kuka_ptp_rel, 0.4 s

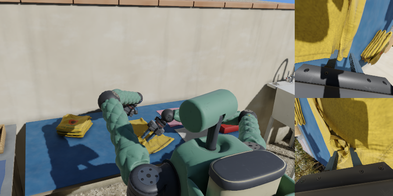R joints 80 47 -87 117 94 -48 66, 697 -23 831, 8 67 -74, 0 -74 -67, 36. L joints 103 3 -129 57 96 -96 48, 977 73 831, 0 65 -76, 0 76 65, 36. Torso joints 521. Base. Camera -539 533 1736, 83 -37 -41, -39 -92 5

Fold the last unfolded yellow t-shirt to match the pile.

R: PTP_REL {A1 2.20, A2 1.44, A3 0.83, A4 -0.81, A5 6.13, A6 -6.28, A7 -4.08}
R: GRIP(36.4)
L: PTP_REL {A1 0.78, A2 -0.02, A3 3.13, A4 -0.22, A5 1.94, A6 0.47, A7 0.04}
L: GRIP(36.4)
